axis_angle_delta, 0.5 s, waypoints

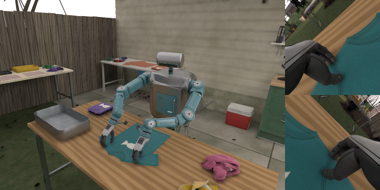R 708 -129 816, 0 0 -100, 100 -10 0, 39, tips 15 21 124, 21 74 125, 4 75 125. L 704 131 816, 0 0 -100, -99 -11 0, 38, tips 15 -21 124, 21 -72 125, 4 -75 125. Base. Camera 1456 695 1576, -76 -55 -34, -59 81 2

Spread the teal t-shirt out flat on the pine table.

right position: 0.0 0.0 -0.1; rotation: -0.34 -0.82 0.47 0.5; gripper: 2.0; thumb: 0.1 1.0 -0.2; index: -0.1 -0.7 0.0; middle: 0.0 -0.6 0.0
left position: 0.0 0.0 -0.2; rotation: 0.18 0.98 -0.10 0.1; gripper: 2.4; thumb: 0.0 -0.6 0.0; index: 0.0 0.5 -0.1; middle: 0.0 0.5 -0.1
base: 0.0 0.0 0.0
